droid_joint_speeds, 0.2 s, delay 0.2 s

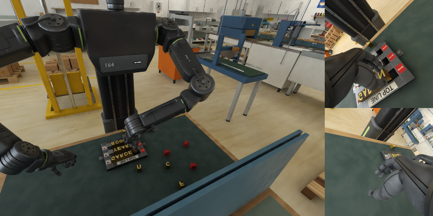R joints 57 74 -108 106 109 -53 -115, 251 -305 929, 0 0 -100, -61 79 0, 37, tips 12 15 104, 20 65 106, 6 64 105, -8 34 55, -18 33 50. L joints 59 10 -110 96 87 -70 -94, 247 -21 918, 12 0 -99, 99 -1 12, 19, tips 12 -22 104, 19 -54 105, 5 -54 105, -8 -35 47, -18 -35 43. Torso joints 923. Base. Camera 751 -171 1474, -73 42 -54, 46 88 5

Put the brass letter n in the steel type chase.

[0.00, 0.00, 0.00, 0.00, 0.00, 0.00, 0.00, 0.54, 0.000, 0.000, 0.000, 0.000, 0.000, 0.000, 0.000, 0.000, 0.000, 0.000, 0.000, 0.000, 0.000, 0.000, 0.000, -0.06, 0.02, 0.00, -0.06, 0.02, 0.05, -0.16, 0.95, 0.000, 0.000, 0.000, 0.000, 0.000, 0.000, 0.000, 0.000, 0.000, 0.000, 0.000, 0.000, 0.000, 0.000, 0.000, 0.000, 0.000, 0.000, 0.00]
